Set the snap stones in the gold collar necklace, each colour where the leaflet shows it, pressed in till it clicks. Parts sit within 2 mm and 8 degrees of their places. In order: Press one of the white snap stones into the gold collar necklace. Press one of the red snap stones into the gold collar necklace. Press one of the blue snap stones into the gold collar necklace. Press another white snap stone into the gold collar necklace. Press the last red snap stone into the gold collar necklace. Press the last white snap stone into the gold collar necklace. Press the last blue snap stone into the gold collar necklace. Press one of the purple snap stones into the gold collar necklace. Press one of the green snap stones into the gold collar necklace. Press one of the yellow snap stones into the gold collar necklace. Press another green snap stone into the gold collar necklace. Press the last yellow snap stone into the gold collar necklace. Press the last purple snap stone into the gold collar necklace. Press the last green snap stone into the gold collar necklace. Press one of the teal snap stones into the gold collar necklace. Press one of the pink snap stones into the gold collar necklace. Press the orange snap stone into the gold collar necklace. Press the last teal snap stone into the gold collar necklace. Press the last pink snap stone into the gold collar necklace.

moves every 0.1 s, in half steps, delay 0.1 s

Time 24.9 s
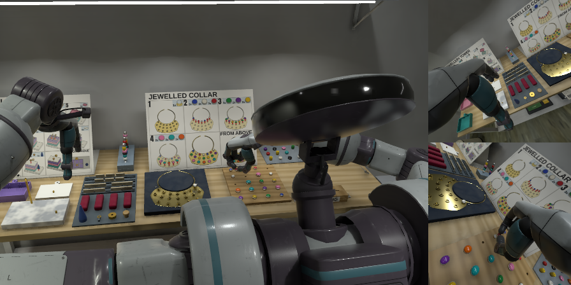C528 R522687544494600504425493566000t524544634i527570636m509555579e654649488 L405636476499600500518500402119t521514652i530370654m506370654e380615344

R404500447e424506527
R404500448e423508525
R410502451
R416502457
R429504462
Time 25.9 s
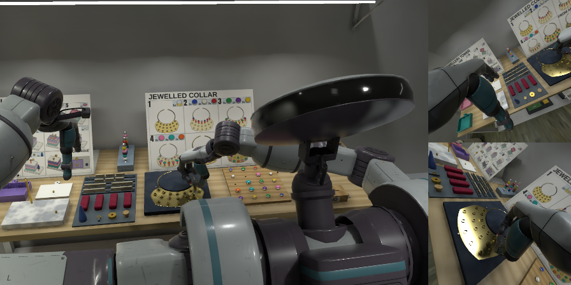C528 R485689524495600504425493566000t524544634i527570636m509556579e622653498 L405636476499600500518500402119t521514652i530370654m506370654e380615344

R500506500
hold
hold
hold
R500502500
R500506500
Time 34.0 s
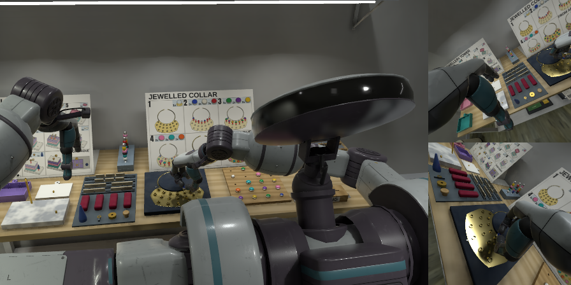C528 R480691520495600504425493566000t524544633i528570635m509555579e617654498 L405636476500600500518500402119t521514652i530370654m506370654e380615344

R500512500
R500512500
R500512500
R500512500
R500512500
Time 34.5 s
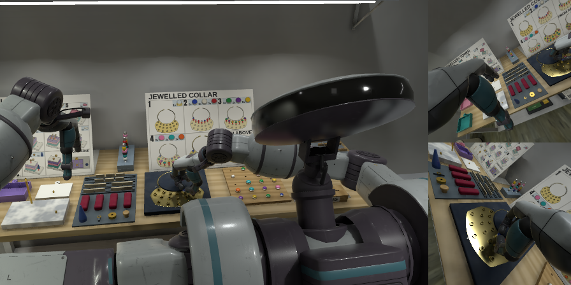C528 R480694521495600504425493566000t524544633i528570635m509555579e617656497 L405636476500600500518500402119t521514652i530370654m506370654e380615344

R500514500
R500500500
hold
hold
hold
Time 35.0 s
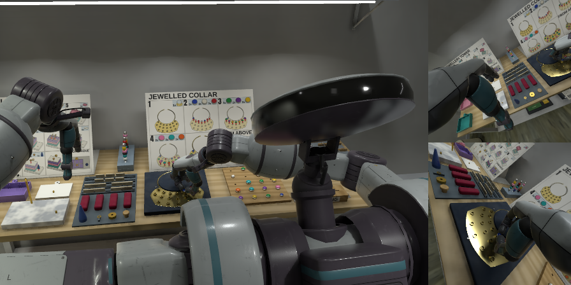C528 R480694521495600504425493566000t524544633i528570635m509555579e617657497 L405636476500600500518500402119t521514652i530370654m506370654e380615344

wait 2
R500500500t500503499i500496498m500501499
R502496501t500501500i500499500m500500499
R502482501t500499500i500501500m500499500
R505470503502502501500m500499501
R526466517t500498500i500503500m500500502
R553470535500504500500t500495500i499506500m500500507
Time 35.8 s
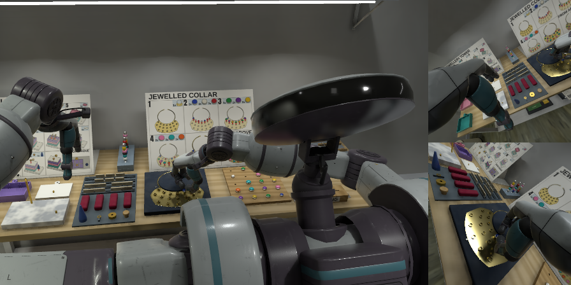C528 R480691521495600505425493566000t524543633i527570635m509555579e618655498 L405636476500600500518500402119t521514652i530370654m506370654e380615344

R579480552498506499500t500494500i499508500m500499509e568480493
R594490560500508500500t500496500m500499509e580482488
R601496564500508500500m500500507e586488481
R599500562500508500500e580492478
R595502563500506500500e572492478
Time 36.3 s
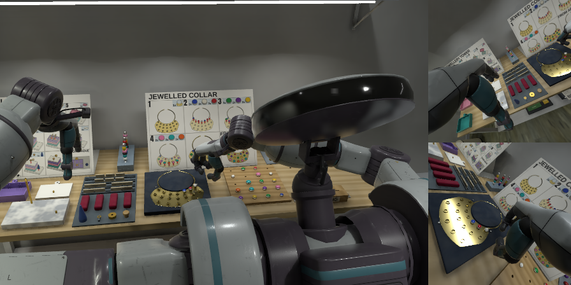C528 R500686534495600505429493570008t524538633i526579635m509554590e635651495 L405636476500600500518500402119t521514652i530370654m506370654e380615344

R588506559500506500500e564494478
R574514549500506500500m500500501
R558520538
R536526522500502500500
R519524513
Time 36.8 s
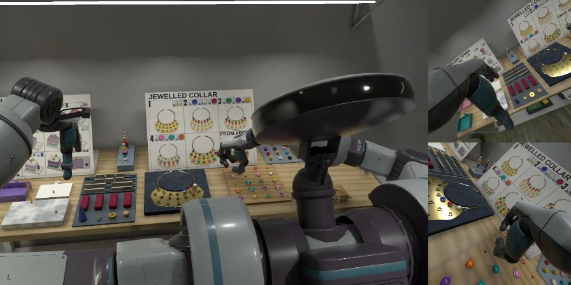C528 R521689547495600505432493573008t524537633i526579635m509554593e650651490 L405636476500600500518500402119t521514652i530370654m506370654e380615344

R505520503501502498500
R502514501
hold
R500502500
hold
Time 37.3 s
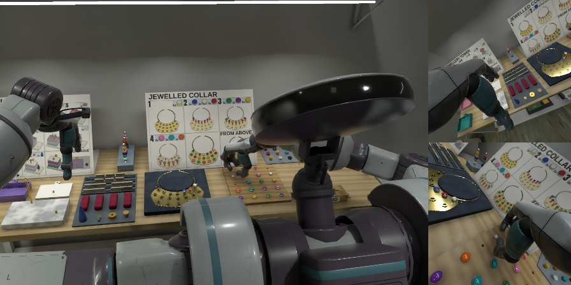C528 R523693549496600506433493574008t524538633i526579635m509554593e652653488 L405636476500600500518500402119t521514652i530370654m506370654e380615344

hold
R498514499t500502500i500498500
R496526499499498502500t500505500i500495500
R496524499
R498510501i500495500
Rt500502500i501495500
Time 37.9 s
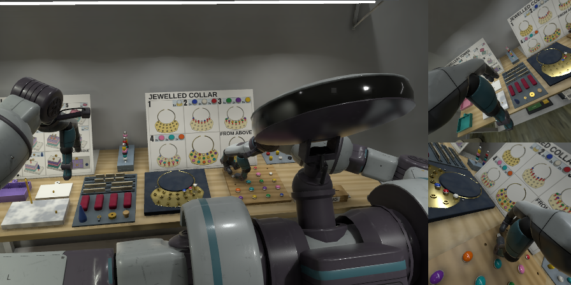C528 R523697549495600505433493574002t524541633i526575636m509554593e651655488 L405636476500600500518500402119t521514652i530370654m506370654e380615344

Rt500502500i501495500
Rt500503500i501495500
Rt500504500i500495500
Rt500501499i500498499m500500499
Rt501503498i501497498m500500497
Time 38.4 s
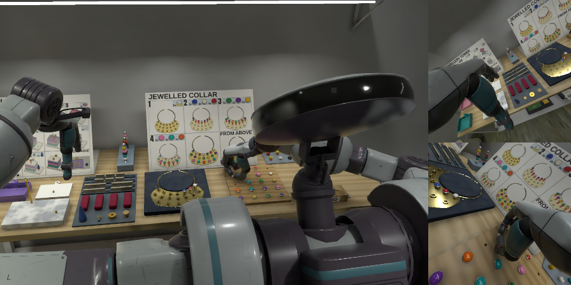C528 R522697549495600505433492574000t524543634i527569636m509554593e651655488 L405636476500600500518500402119t521514652i530370654m506370654e380615344

Ri501497497m500499496
Rt501505498i501495498m500500496
Rm500500496
Rm500500496
R500498500m500500496
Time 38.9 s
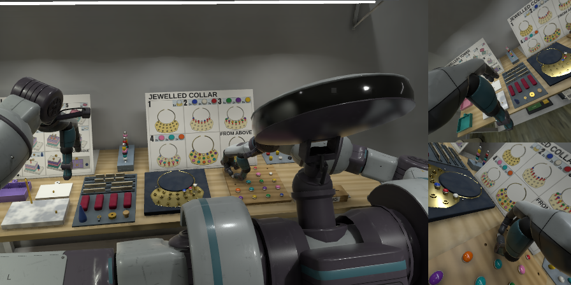C528 R522697549495600505433493574000t524543633i528569636m509554588e651655488 L405636476500600500518500402119t521514652i530370654m506370654e380615344

R500488500
R497474497m500500496e498482508
R482460489e488476513
R463454478m500500496
R436462462
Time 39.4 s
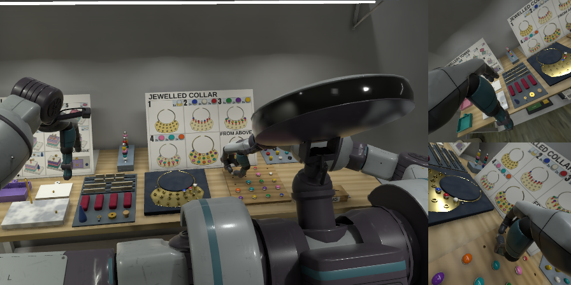C528 R521693548495600505433493574000t524543634i528569636m509554582e651652489 L406636476500600500518500402119t521514652i530370654m506370654e380615344

R418476449m500501498
R408490442499500498500e427500526
R408498442e421500524
R405500444e418502521
R408502442e416506519
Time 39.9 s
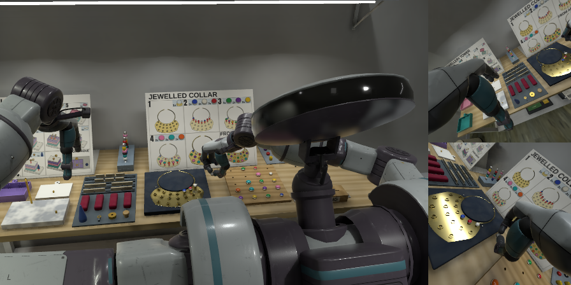C528 R501687535495600505433493574000t524543634i528569636m509555579e635652495 L405636476499600500518500402119t521514652i530370654m506370654e380615344

R411500445e417506515
R418502449e423506510
R432504459
R447508467
R464512478
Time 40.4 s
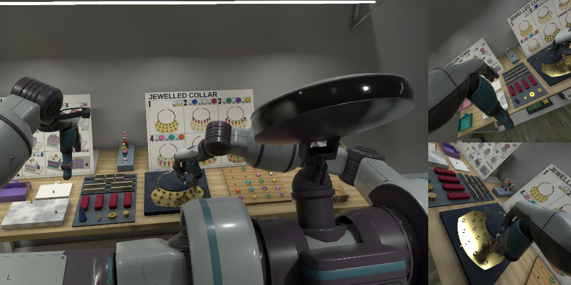C528 R479687522496600505433494574000t524543634i528569636m509555579e614653499 L405636476499600500518500402119t521514652i530370654m506370654e380615344

R479514486
R489514493
R497510497
R500506500
hold
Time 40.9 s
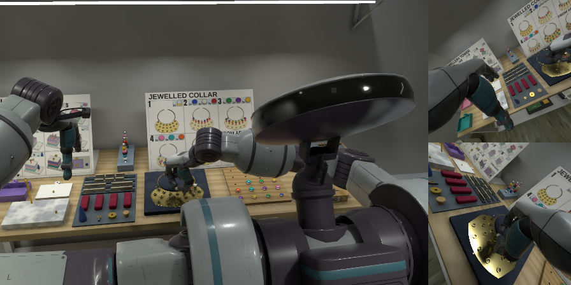C528 R474690519496600505433494574000t524543634i528569636m509555579e609656498 L405636476500600500518500402119t521514652i530370654m506370654e380615344

hold
hold
R502502501
R502506501
R502510501
R500512500
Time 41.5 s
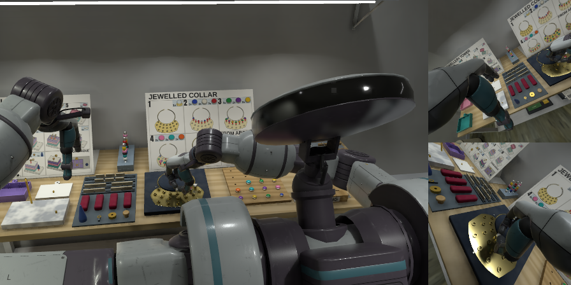C528 R474691519495600505433493574000t524543634i528569636m509555579e609656498 L405636476500600500518500402119t521514652i530370654m506370654e380615344

R499512502
R499512502
R500512500
R500512500e502500501
R500512500
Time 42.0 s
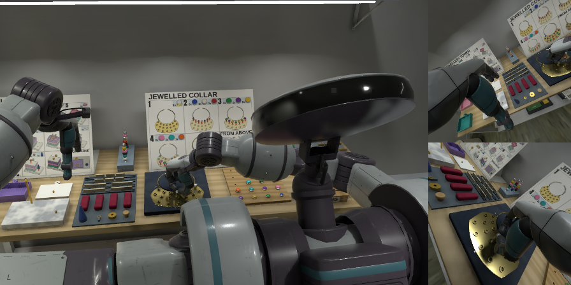C528 R474694519495600505433493574000t524543633i528569636m509555579e610658498 L405636476500600500518500402119t521514652i530370654m506370654e380615344

R500500500
hold
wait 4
R500500500t500503499i500497498m500501500
R500496500t500501500i500499500m500501500
R502484501t500499500i500501500m500499500
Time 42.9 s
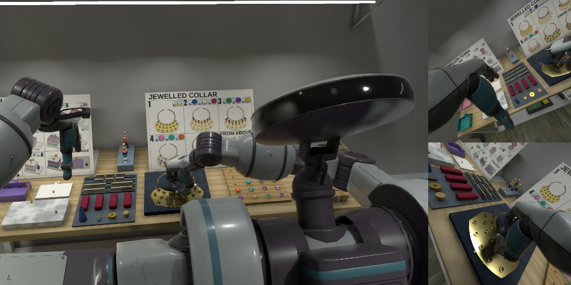C528 R474694519495600505433493574000t524543634i527569636m509555579e610657498 L405636476500600500518500402119t521514652i530370654m506370654e380615344

R506470502500502500500m500499500
R527466515t500498500i500502500m500499501
R550472530500504500500t500496500i499506500m500499506
R574482547500506500500t500493499i499509499m500500507
R588490557500508500500m500501509
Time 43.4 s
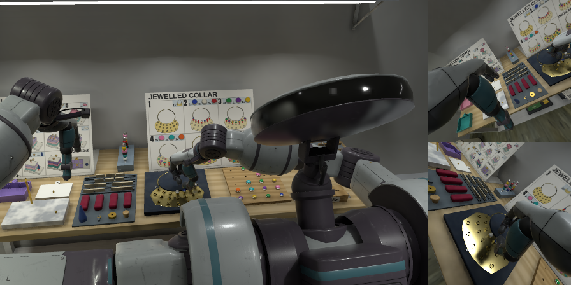C528 R479688522496600505434493575001t524541634i527572636m509554581e614654498 L405636476500600500518500402119t521514652i530370654m506370654e380615344

R596496561500508500500t500498500m500501508e584492487
R596498559500508500500e585488485
R598500559500508500500m500500503e579490482
R596500561500506500500e578492479
R596500561500506500500m500500501e575494476
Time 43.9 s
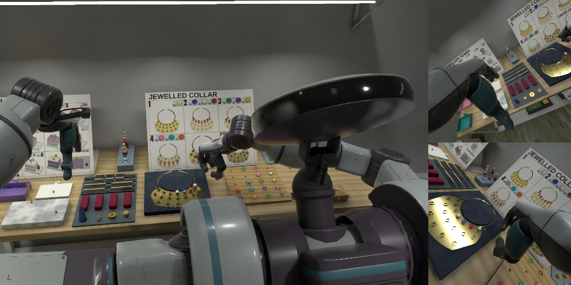C528 R503686537496600506439493579009t524537633i526579635m509555592e635653495 L405636476500600500518500402119t521514652i530370654m506370654e380615344

R596500561500508500500e568490477
R598502559500508500500e564490476
R596500561500508500500e562490475
R592502558500508500500e556492476
R585504554500508500500e547492477
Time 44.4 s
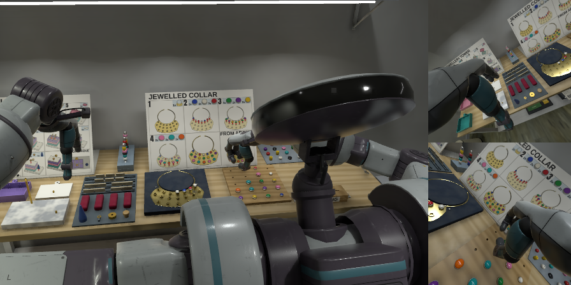C528 R528687553496600506444493583009t524537633i526579635m509555593e653651488 L405636476500600500518500402119t521514652i530370654m506370654e380615344

R571514544e539498479
R555520533500504500500e527500484
R534526521
R516526510
R503520503
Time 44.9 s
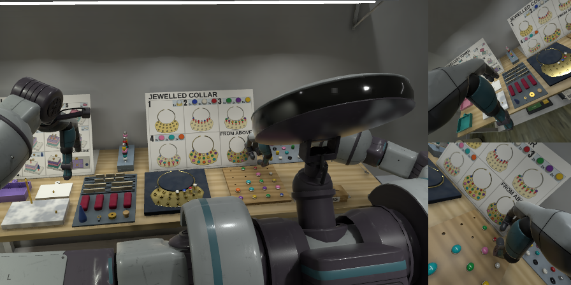C528 R545690563496600506448493585009t524537633i526579635m509555593e662650484 L405636476500600500518500402119t521514652i530370654m506370654e380615344

R502512501
R500504500
hold
hold
R496514499t500503500i500497500
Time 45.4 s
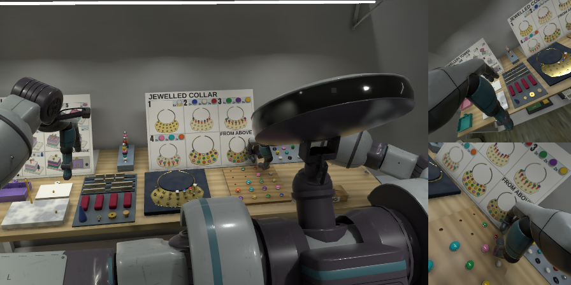C528 R545693563496600506448493585009t524537633i526579635m509555593e662651483 L405636476500600500518500402119t521514652i530370654m506370654e380615344

R494526498t500505500i500495500
R496524499501500498500
R498510499t500503500i500495500
R500502500t500502500i500495500
Rt500503500i501495500
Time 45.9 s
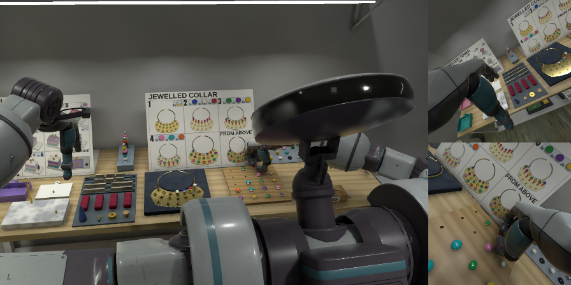C528 R545697563497600506448493585001t524542633i527573636m509555593e662653483 L405636476500600500518500402119t521514652i530370654m506370654e380615344

Rt500503500i501495500
Rt500504500i501495500
Rt500501499i500499499
Rt500503497i500497497m500500497
Rt501504497m500499496
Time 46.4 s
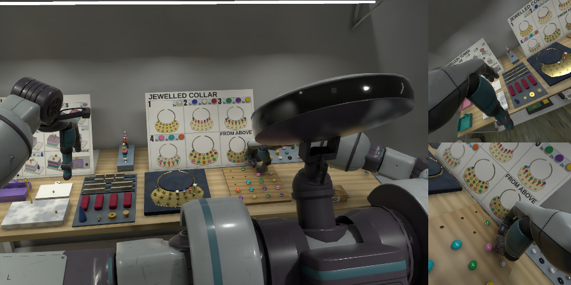C528 R545697563497600506448493585000t524544634i527569636m509555593e662653483 L405636476500600500518500402119t521514652i530370654m506370654e380615344

Rt501505498i501495498
Rm500500496
Rm500500496
R500498500m500500496
R498486499m500500496
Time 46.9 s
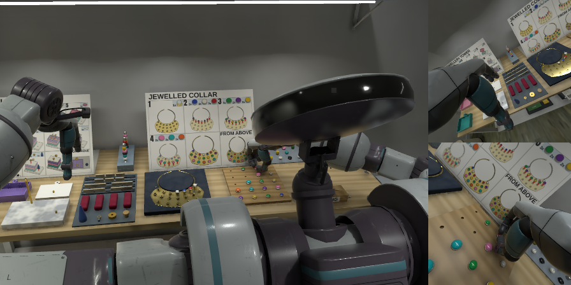C528 R545697563497600506448493585000t524543634i527569636m509554586e662653483 L405636476500600500518500402119t521514652i530370654m506370654e380615344

R495472497
R477456486m500500496
R454452471500502500500
R425462457500504500500m500501497e455488527
R408480449e440496532
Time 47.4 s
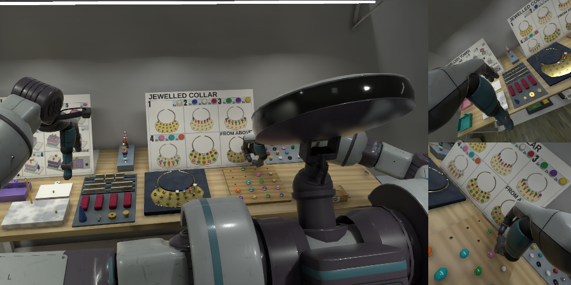C528 R538688559497600506449493586000t524543634i527569636m509554581e659651485 L405636476499600500518500402119t521514652i530370654m506370654e380615344

R398494442498504499500e432506531
R398500440e424510529
R398500440500504500500e420510528
R398500440500504500500e414510527
R398502440500504500500e411510524
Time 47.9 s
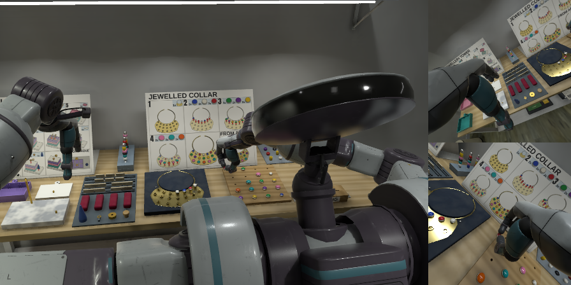C528 R512687544497600506452493588000t524543634i527569636m509555580e641652493 L405636476499600500518500402119t521514652i530370654m506370654e380615344

R398500442e407508521
R398500440500504500500e404508518
R398500440500504500500e401506515
R401502443500504500500e402508509
R407502446e405504506
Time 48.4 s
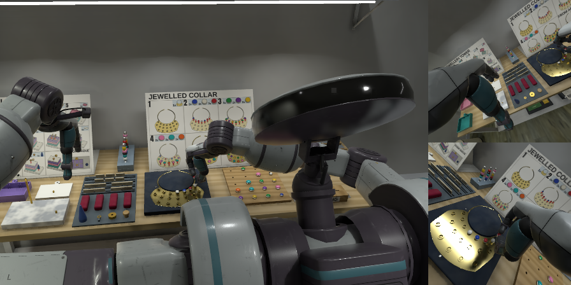C528 R486687529497600506455493589000t524543634i527569636m509555580e617654498 L405636476499600500518500402119t521514652i530370654m506370654e380615344

R422504452500502500500e419504501
R438506463502502501500e434504499
R457512476502502501500e455508496
R475516485e474508497
R489514493
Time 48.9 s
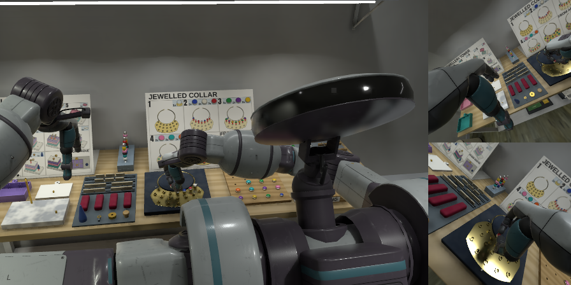C528 R469689519497600506457493590000t524543634i527569636m509555580e598656498 L405636476499600500518500402119t521514652i530370654m506370654e380615344

R497512497
R500506500
hold
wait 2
R500502500
R499506502498502499500
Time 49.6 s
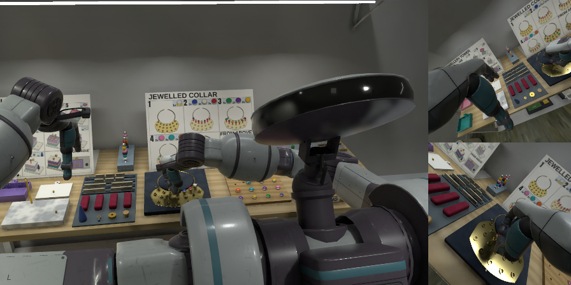C528 R468691518497600506457493590000t524543634i527569636m509555580e596657498 L405636476500600500518500402119t521514652i530370654m506370654e380615344

R499510502
R500512500
R500512500
R500512500
R500512500
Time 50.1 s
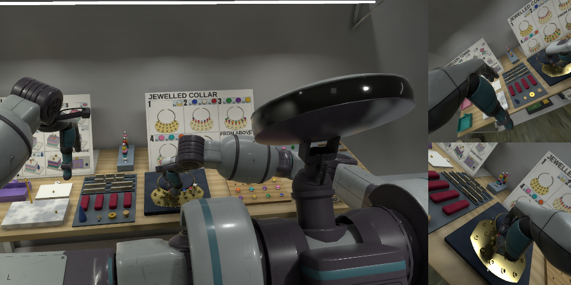C528 R468693518497600506458494590000t524543634i527569636m509555580e596658497 L405636476500600500518500402119t521514652i530370654m506370654e380615344

R500512500
R500512500
R500500500
hold
hold
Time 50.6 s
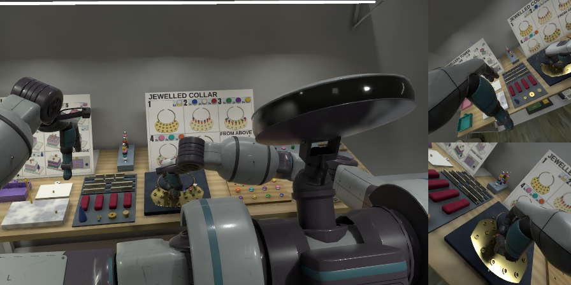C528 R468694519497600506458493590000t524544633i527569636m509555580e596659497 L405636476499600500518500402119t521514652i530370654m506370654e380615344

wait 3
R500498500t501503499i501497499
R500496500t500501500i500499500
R501484498t500499500i500501500
R506472502
R528466510500498500500t500498500i500502500m500500501
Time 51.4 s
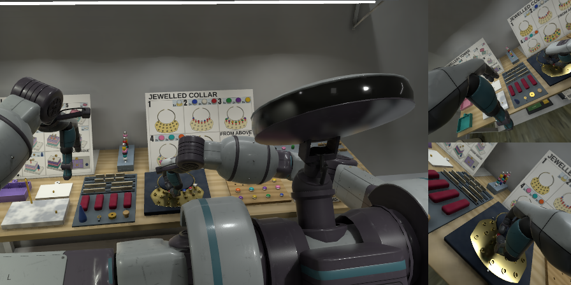C528 R468693518497600506458494591000t524544634i527569636m509555580e596659497 L405636476500600500518500402119t521514652i530370654m506370654e380615344

R558470524t500495500i499506500m500499506e556482507
R586480535t500493499i499509499m500500507e586486504
R601490539t500495499m500500508e600492498
R607498541498498499500t500498500m500500507e608498492
R605500542m500500506e609498486
